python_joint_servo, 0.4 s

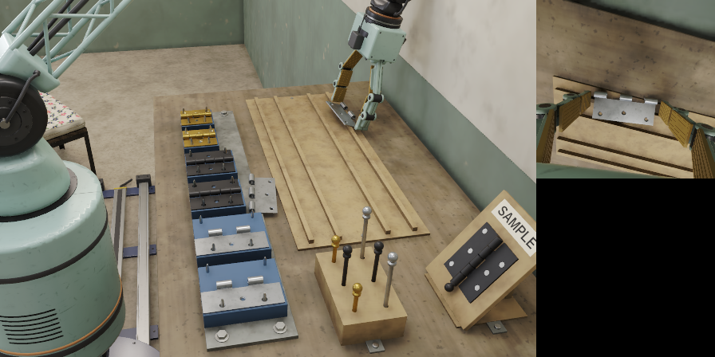R joints 71 47 88 7 57 8, 328 -744 23, 2 23 -97, -99 -11 -5, 141. Torso joints 82. Base. Camera -881 -303 659, 82 -15 -56, -18 -98 1
arm.servo_j([1.232, 0.824, 1.532, 0.119, 1.003, 0.144])
arm.gripper.move(0.141)
torso.move(0.082)
base.move(0.000, 0.000, 0.000)

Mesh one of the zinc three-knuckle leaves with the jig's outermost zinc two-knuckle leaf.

arm.servo_j([1.232, 0.823, 1.534, 0.119, 1.000, 0.144])
arm.gripper.move(0.117)
